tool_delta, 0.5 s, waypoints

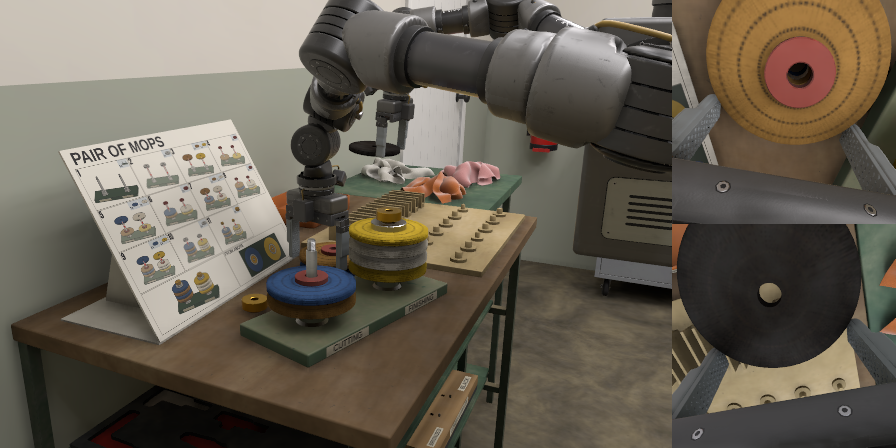R 136 240 1480, -6 100 6, 51 -3 86, 107. L -33 369 1043, 0 100 0, 75 0 -67, 108. Camera 405, 0 28 96, 100 0 0

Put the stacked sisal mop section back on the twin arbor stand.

R500500500500500500490 L500500481500500500490
